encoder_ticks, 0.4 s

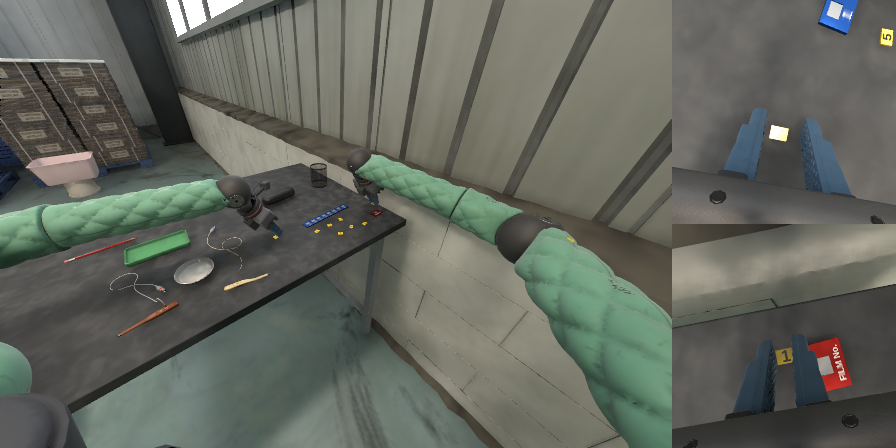R joints 82 9 -79 71 -130 99 93, 967 76 39, 38 -28 -88, -59 -81 1, 15. L joints 74 77 -77 125 73 -63 -154, 691 378 33, 44 -21 -87, -41 -91 1, 29. Torso joints 558. Camera 148 27 484, 79 20 -57, 25 -97 0
2976,2146,1147,2857,573,3170,3110,15,2892,2922,1174,3469,2880,1330,298,29,558

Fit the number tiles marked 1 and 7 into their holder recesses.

2980,2195,1144,2928,594,3092,2950,8,2892,2923,1174,3469,2880,1330,297,29,558
